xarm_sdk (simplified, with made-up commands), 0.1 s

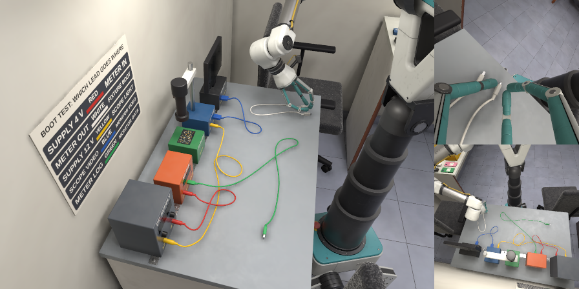R 126 -308 849, -62 18 -76, 16 98 10, 13, tips 0 -24 199, 6 3 199, -6 4 200. Base. Camera 624 592 1635, -12 -69 -71, -99 16 0
arm.set_servo_cartesian([125.5, -307.7, 848.7, 172.3, -39.5, 175.8])
arm.set_gripper_position(62)
arm.move_thumb(0.0, -24.4, 199.3)
arm.move_index(6.1, 3.5, 199.5)
arm.move_middle(-6.1, 3.6, 199.6)
base.move(0.0, 0.0, 0.0)

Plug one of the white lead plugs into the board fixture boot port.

arm.set_servo_cartesian([126.8, -306.9, 843.7, 172.3, -39.5, 175.8])
arm.set_gripper_position(58)
arm.move_thumb(0.0, -24.5, 199.2)
arm.move_index(5.2, 3.6, 199.7)
arm.move_middle(-5.8, 3.5, 199.5)
